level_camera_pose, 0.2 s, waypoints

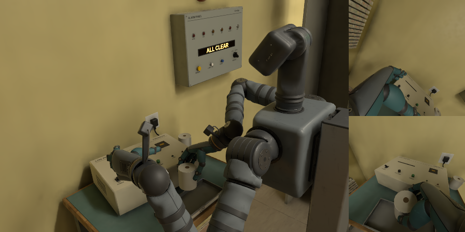R 8 568 818, -38 86 -35, -68 0 73, 56, tips 16 16 124, 22 87 125, 3 86 125, -13 77 122, -27 80 110. L -133 376 667, 18 28 94, 98 -4 -18, 96, tips 15 12 123, 21 -106 124, 4 -106 125, -13 -107 122, -28 -104 102. Camera 696, -3 39 92, 100 8 0
R502642455462586465432500573056t500500500i500500500m500500500r500500500l500500500 L467594417518528594598496482096t500500500i500500500m500500500r500500500l500500500

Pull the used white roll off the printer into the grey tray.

R503651453464586463428500570041t504552478i498464493m501480496r500499500
